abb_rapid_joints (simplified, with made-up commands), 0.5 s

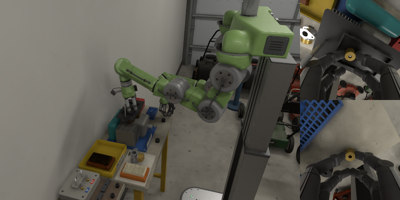R joints 12 -34 70 56 141 124 -105, 384 -243 881, -12 10 -99, -64 -77 0, 12, tips 18 -13 146, 18 15 146, -18 5 143, -18 -5 143. L joints -17 13 75 16 130 144 -101, 536 27 1073, -14 -6 -99, 44 -90 0, 17, tips 18 16 147, 18 -17 146, -18 -16 146, -18 16 146. Torso joints 827. Base. Camera 156 1040 1771, 23 -83 -51, -96 -27 0
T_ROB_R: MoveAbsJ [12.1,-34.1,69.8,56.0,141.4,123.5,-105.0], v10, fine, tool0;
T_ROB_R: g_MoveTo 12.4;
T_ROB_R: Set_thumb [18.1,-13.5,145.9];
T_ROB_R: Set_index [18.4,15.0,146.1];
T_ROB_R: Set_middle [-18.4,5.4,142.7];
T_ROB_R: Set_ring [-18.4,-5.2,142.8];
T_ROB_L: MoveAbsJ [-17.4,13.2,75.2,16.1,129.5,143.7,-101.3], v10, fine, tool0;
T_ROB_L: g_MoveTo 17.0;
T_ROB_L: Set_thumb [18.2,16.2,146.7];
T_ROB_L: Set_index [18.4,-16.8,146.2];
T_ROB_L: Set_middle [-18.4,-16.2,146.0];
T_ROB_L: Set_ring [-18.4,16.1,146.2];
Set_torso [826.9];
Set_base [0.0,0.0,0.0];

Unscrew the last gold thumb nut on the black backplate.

T_ROB_R: MoveAbsJ [12.1,-34.1,69.7,55.9,141.5,123.5,-105.0], v10, fine, tool0;
T_ROB_R: g_MoveTo 0.0;
T_ROB_R: Set_thumb [18.2,4.1,137.2];
T_ROB_R: Set_index [17.4,-10.4,134.9];
T_ROB_R: Set_middle [-18.4,-10.5,134.3];
T_ROB_R: Set_ring [-18.4,10.9,134.1];
T_ROB_L: MoveAbsJ [-17.5,13.1,75.5,16.0,129.4,143.9,-101.3], v10, fine, tool0;
T_ROB_L: g_MoveTo 0.0;
T_ROB_L: Set_thumb [18.2,-3.3,137.9];
T_ROB_L: Set_index [18.4,9.5,134.7];
T_ROB_L: Set_middle [-18.4,8.9,135.5];
T_ROB_L: Set_ring [-18.4,-8.9,135.2];
Set_base [0.1,-0.2,0.0];
